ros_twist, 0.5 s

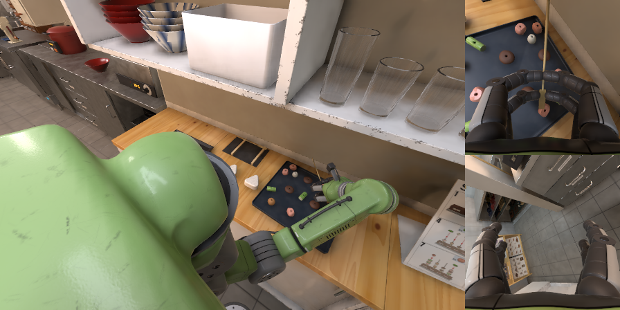R 215 -616 101, -44 -61 -66, -1 74 -68, 126, tips 18 -74 147, 18 74 147, -18 74 147, -18 -74 147. L 574 250 92, 33 56 -76, 94 -24 23, 0, tips 19 6 130, 18 -5 130, -18 -11 131, -18 12 131. Base. Head 58 45. Camera 75 68 673, 37 61 -70, 85 -52 0

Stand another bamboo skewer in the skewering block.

right_twist: {linear: {x: 0.000, y: -0.001, z: 0.000}, angular: {x: 0.00, y: 0.00, z: 0.00}}
right_gripper: {position: 0.126}
right_thumb: {thumb_x: 0.000, thumb_y: 0.000, thumb_z: 0.000}
right_index: {index_x: 0.000, index_y: 0.000, index_z: 0.000}
right_middle: {middle_x: 0.000, middle_y: 0.000, middle_z: 0.000}
right_ring: {ring_x: 0.000, ring_y: 0.000, ring_z: 0.000}
left_twist: {linear: {x: 0.036, y: -0.271, z: 0.031}, angular: {x: 0.51, y: -0.25, z: -0.45}}
left_gripper: {position: 0.000}
left_thumb: {thumb_x: 0.000, thumb_y: 0.000, thumb_z: 0.000}
left_index: {index_x: 0.000, index_y: 0.000, index_z: 0.000}
left_middle: {middle_x: 0.000, middle_y: 0.000, middle_z: 0.000}
left_ring: {ring_x: 0.000, ring_y: 0.000, ring_z: 0.000}
cmd_vel: {linear: {x: 0.000, y: 0.000}, angular: {z: 0.000}}
head: {pan: 0.00, tilt: 0.00}
